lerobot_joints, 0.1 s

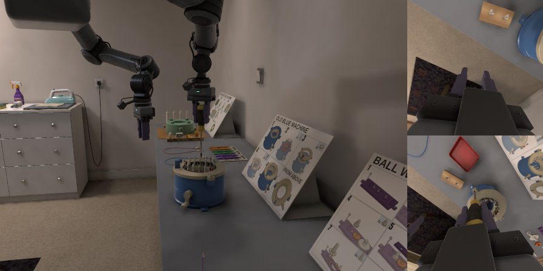R joints 74 -4 -98 60 -75 -10 116, 487 53 269, 0 0 -100, 62 -78 0, 30. L joints 35 47 -72 110 -77 -41 142, 311 214 191, 0 -1 -100, 0 -100 1, 36. Torso joints 743. Base. Camera -47 -936 473, 47 85 -23, 88 -48 1
{"right_j1.pos": 74.0, "right_j2.pos": -3.8, "right_j3.pos": -98.4, "right_j4.pos": 60.4, "right_j5.pos": -75.5, "right_j6.pos": -10.5, "right_j7.pos": 115.7, "right_grip.pos": 32, "left_j1.pos": 35.5, "left_j2.pos": 47.4, "left_j3.pos": -71.5, "left_j4.pos": 110.4, "left_j5.pos": -76.7, "left_j6.pos": -40.6, "left_j7.pos": 141.9, "left_grip.pos": 38, "t1.pos": 743.2, "forward.pos": 0.0, "left.pos": 0.0, "turn_left.pos": 0.0}

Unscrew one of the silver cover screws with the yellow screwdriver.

{"right_j1.pos": 73.4, "right_j2.pos": -3.7, "right_j3.pos": -98.1, "right_j4.pos": 60.2, "right_j5.pos": -75.5, "right_j6.pos": -10.8, "right_j7.pos": 117.1, "right_grip.pos": 0, "left_j1.pos": 35.4, "left_j2.pos": 47.4, "left_j3.pos": -71.5, "left_j4.pos": 110.5, "left_j5.pos": -76.7, "left_j6.pos": -40.6, "left_j7.pos": 141.9, "left_grip.pos": 38, "t1.pos": 743.2, "forward.pos": 0.0, "left.pos": 0.1, "turn_left.pos": 0.0}
